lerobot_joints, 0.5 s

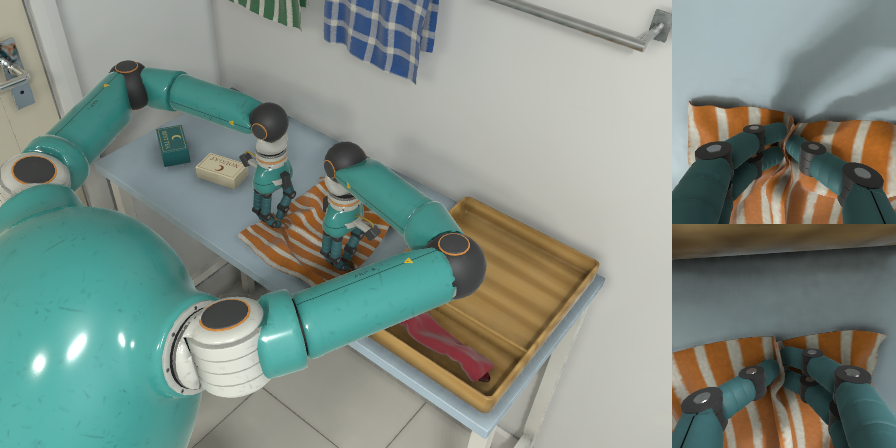R joints 116 58 -77 108 -86 87 77, 487 -97 18, -1 0 -100, -100 1 1, 0, tips 0 -12 145, 12 5 146, -12 3 147. L joints 114 56 -74 107 -88 88 77, 489 85 17, 0 -1 -100, 100 -1 0, 0, tips 0 10 145, 12 -6 146, -12 -7 146. Torso joints 308. Base. Camera -224 -683 966, 56 47 -68, 65 -76 1
{"right_j1.pos": 116.1, "right_j2.pos": 57.9, "right_j3.pos": -76.8, "right_j4.pos": 108.1, "right_j5.pos": -86.3, "right_j6.pos": 86.7, "right_j7.pos": 76.6, "right_grip.pos": 0, "right_thumb_x.pos": 0.0, "right_thumb_y.pos": -12.5, "right_thumb_z.pos": 145.4, "right_index_x.pos": 11.5, "right_index_y.pos": 4.9, "right_index_z.pos": 146.3, "right_middle_x.pos": -11.5, "right_middle_y.pos": 3.4, "right_middle_z.pos": 147.0, "left_j1.pos": 114.0, "left_j2.pos": 55.7, "left_j3.pos": -73.6, "left_j4.pos": 107.4, "left_j5.pos": -88.4, "left_j6.pos": 88.3, "left_j7.pos": 76.8, "left_grip.pos": 0, "left_thumb_x.pos": 0.0, "left_thumb_y.pos": 10.1, "left_thumb_z.pos": 145.2, "left_index_x.pos": 11.5, "left_index_y.pos": -5.7, "left_index_z.pos": 146.2, "left_middle_x.pos": -11.5, "left_middle_y.pos": -7.4, "left_middle_z.pos": 146.3, "t1.pos": 308.4, "forward.pos": 0.0, "left.pos": 0.0, "turn_left.pos": 0.0}

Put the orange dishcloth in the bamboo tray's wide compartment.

{"right_j1.pos": 120.6, "right_j2.pos": 59.7, "right_j3.pos": -73.7, "right_j4.pos": 107.6, "right_j5.pos": -83.9, "right_j6.pos": 90.4, "right_j7.pos": 76.1, "right_grip.pos": 0, "right_thumb_x.pos": 0.0, "right_thumb_y.pos": 2.5, "right_thumb_z.pos": 138.4, "right_index_x.pos": 11.5, "right_index_y.pos": -5.2, "right_index_z.pos": 141.3, "right_middle_x.pos": -11.5, "right_middle_y.pos": -9.5, "right_middle_z.pos": 141.1, "left_j1.pos": 118.8, "left_j2.pos": 57.4, "left_j3.pos": -70.8, "left_j4.pos": 107.4, "left_j5.pos": -85.9, "left_j6.pos": 92.5, "left_j7.pos": 76.8, "left_grip.pos": 0, "left_thumb_x.pos": 0.0, "left_thumb_y.pos": -3.9, "left_thumb_z.pos": 139.1, "left_index_x.pos": 11.5, "left_index_y.pos": 4.3, "left_index_z.pos": 142.2, "left_middle_x.pos": -11.5, "left_middle_y.pos": 3.9, "left_middle_z.pos": 141.3, "t1.pos": 308.3, "forward.pos": 0.0, "left.pos": 0.0, "turn_left.pos": 0.0}
